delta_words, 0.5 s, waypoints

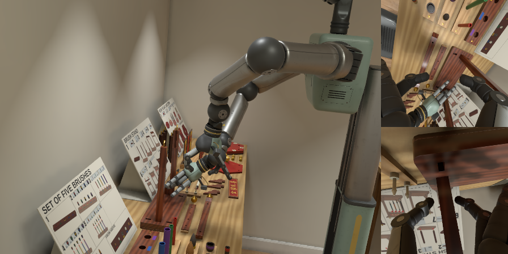R -25 670 1563, -79 62 2, -11 -10 -99, 39, tips 0 -30 145, 23 101 130, 0 27 146, -23 101 130. L 79 503 1300, -18 98 3, -97 -17 -19, 53, tips 0 36 131, 23 -103 129, 0 -34 133, -23 -102 129. Base. Camera 743, 2 25 97, 100 -9 0

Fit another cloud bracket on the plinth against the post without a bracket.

R right 56 up 35 away 6 tipaway 8 ccw 9 tipright 3 close 18t500506499i500500500m500492498r500500500 L right 0 tipaway 0 open 1t500500500i500500500m500500500r500500500 B500500500
